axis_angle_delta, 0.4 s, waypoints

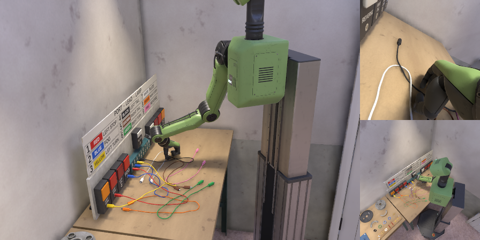R 289 -445 -3, -3 -1 -100, -83 -56 3, 5, tips 17 32 106, 18 61 107, 6 43 74, -10 40 65. Base. Camera 595 1093 877, -21 -90 -39, -97 25 -4

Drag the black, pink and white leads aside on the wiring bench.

position: 0.1 0.1 -0.3; rotation: 0.61 0.14 -0.78 0.3; gripper: 0.3; thumb: 0.0 0.3 0.0; index: 0.0 -0.3 0.0; middle: 0.0 0.0 0.0; ring: 0.0 0.0 0.0
base: 0.0 0.0 0.0
